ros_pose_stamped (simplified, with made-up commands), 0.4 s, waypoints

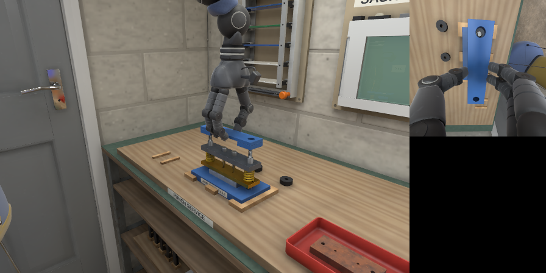R 722 72 946, -4 -1 -100, -94 -34 4, 38, tips 0 -30 176, 15 30 178, -15 30 178. Camera 450 -556 1170, 29 90 -34, 95 -32 -2
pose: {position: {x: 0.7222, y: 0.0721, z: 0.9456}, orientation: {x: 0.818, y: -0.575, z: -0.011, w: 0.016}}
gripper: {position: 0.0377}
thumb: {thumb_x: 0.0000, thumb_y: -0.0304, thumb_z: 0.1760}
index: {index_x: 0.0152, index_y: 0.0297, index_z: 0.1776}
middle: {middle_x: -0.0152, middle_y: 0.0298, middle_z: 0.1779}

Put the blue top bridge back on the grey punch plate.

pose: {position: {x: 0.7222, y: 0.0722, z: 0.9436}, orientation: {x: 0.818, y: -0.575, z: -0.009, w: 0.009}}
gripper: {position: 0.0229}
thumb: {thumb_x: 0.0000, thumb_y: -0.0043, thumb_z: 0.1663}
index: {index_x: 0.0152, index_y: 0.0078, index_z: 0.1705}
middle: {middle_x: -0.0152, middle_y: 0.0090, middle_z: 0.1717}
